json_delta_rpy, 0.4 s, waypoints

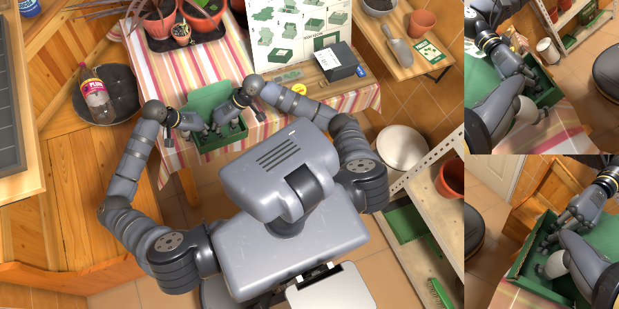R 501 -50 778, 0 0 -100, -2 100 0, 22, tips 15 28 124, 24 65 125, 6 65 125, -10 41 66, -21 39 59. L 502 62 798, 0 1 -100, 10 99 1, 22, tips 16 -32 123, 23 -69 125, 6 -68 124, -9 -40 63, -21 -40 56. Base. Camera -84 161 1880, 40 -16 -90, -38 -93 0

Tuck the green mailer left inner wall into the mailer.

{"right": {"position": {"x": -0.2, "y": -1.6, "z": -10.6}, "rotation": {"roll": 0.0, "pitch": 0.3, "yaw": 0.1}, "grip": 0.25, "thumb": {"thumb_x": -0.9, "thumb_y": -2.1, "thumb_z": 0.4}, "index": {"index_x": 0.6, "index_y": 0.1, "index_z": 0.9}, "middle": {"middle_x": 0.0, "middle_y": 0.1, "middle_z": 0.1}, "ring": {"ring_x": 0.0, "ring_y": 0.0, "ring_z": 0.2}, "little": {"little_x": -0.6, "little_y": 0.1, "little_z": -0.5}}, "left": {"position": {"x": 1.3, "y": 0.6, "z": -1.9}, "rotation": {"roll": 0.2, "pitch": 0.2, "yaw": -0.1}, "grip": 0.03, "thumb": {"thumb_x": 0.1, "thumb_y": -7.5, "thumb_z": -1.0}, "index": {"index_x": 0.1, "index_y": 7.3, "index_z": -1.2}, "middle": {"middle_x": 0.0, "middle_y": 3.7, "middle_z": -0.9}, "ring": {"ring_x": -1.0, "ring_y": -1.0, "ring_z": -1.0}, "little": {"little_x": 0.0, "little_y": 0.0, "little_z": -1.0}}}
